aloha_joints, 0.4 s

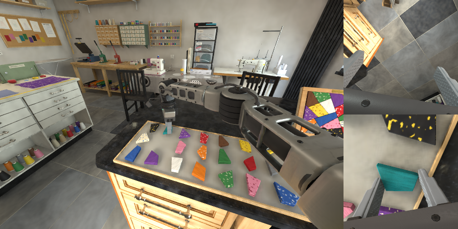R joints 89 21 -97 43 -86 85 -55, 608 -223 27, 0 0 -100, 98 -22 0, 54. L joints 15 140 34 99 -24 115 -145, 218 263 432, 0 0 -100, 0 100 0, 110. Torso joints 450. Base. Head -23 31. Camera 123 -35 412, 79 -34 -51, -39 -92 0
[0.253, 2.452, 0.590, 1.729, -0.425, 2.010, -2.523, 1.00, 1.554, 0.371, -1.684, 0.758, -1.498, 1.476, -0.967, 0.49, 0.450, 0.000, 0.000, 0.000, -0.403, 0.535]

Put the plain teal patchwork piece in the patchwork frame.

[0.254, 2.451, 0.589, 1.730, -0.425, 2.010, -2.523, 1.00, 1.576, 0.375, -1.680, 0.766, -1.494, 1.500, -0.963, 0.42, 0.450, 0.000, 0.000, 0.000, -0.403, 0.535]
